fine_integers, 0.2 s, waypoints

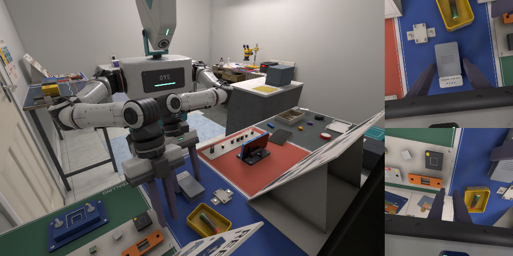R 662 -206 61, 32 2 -95, -14 99 -2, 21. L 550 -96 22, 36 4 -93, 13 -99 1, 72. Base. Camera 939 -284 457, -78 41 -48, 48 88 -1
66245,-20593,6066,-1994,28039,-13,2055,55039,-9615,2236,-30656,-1981,-5669,7215,0,0,0

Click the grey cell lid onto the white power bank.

66188,-20551,6012,-1996,28039,-9,2055,54945,-9587,2437,-30710,-1875,-5702,7214,-69,1,1
